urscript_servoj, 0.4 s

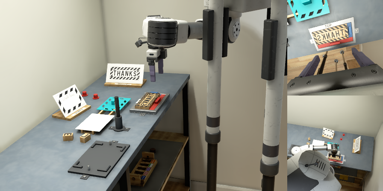R joints -111 99 90 145 84 83 107, 463 174 142, 0 0 -100, 63 -78 0, 98. Torso joints 669. Base. Camera -885 1020 681, 81 -46 -37, -52 -85 -6
servoj([-1.9301, 1.7300, 1.5622, 2.5303, 1.4721, 1.4474, 1.8646])
rq_move(28)
set_torso([0.669])
set_base([0.000, 0.000, 0.0000])

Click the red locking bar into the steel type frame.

servoj([-1.9336, 1.7346, 1.5414, 2.5239, 1.4467, 1.4555, 1.8737])
set_base([0.000, 0.000, 0.0002])
